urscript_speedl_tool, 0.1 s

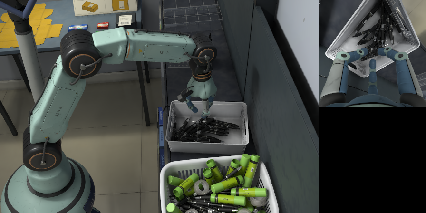R 72 879 877, 0 100 -1, -18 1 98, 28, tips 0 -22 147, 19 11 146, -19 11 146. Base. Camera 1012, -6 69 72, 100 8 0

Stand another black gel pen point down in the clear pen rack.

speedl(in_tool([0.000, 0.000, 0.000, 0.00, 0.00, 0.00]), a=5)
rq_move(210)
set_thumb([0.000, 0.028, 0.006])
set_index([-0.022, -0.010, 0.000])
set_middle([0.021, -0.005, 0.002])
set_base([0.000, 0.000, 0.00])
